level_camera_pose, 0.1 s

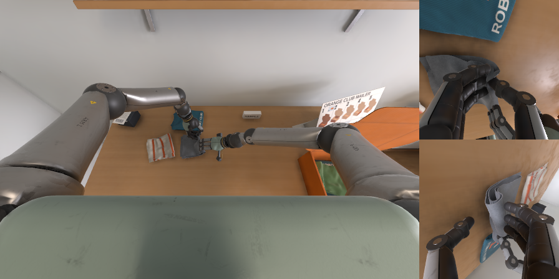R -24 754 378, -68 71 20, -74 -65 -18, 51, tips 0 -35 145, 23 33 147, 0 34 147, -23 33 147. L -78 743 455, 26 96 -10, 96 -25 9, 0, tips 0 8 143, 23 -7 145, 0 -10 147, -23 -6 145. Base. Head 0 60. Camera 1620, 0 87 49, 100 0 0
R494689345432571520426435482051t500500500i500500500m500500500r500500500 L480686364526596490596475509000t500500500i500500500m500500500r500500500 B500500500 E500500

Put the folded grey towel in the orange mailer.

R492689345431570520427432487053t500499500i500502500r500501500 Lt500495498m500506498r500500499
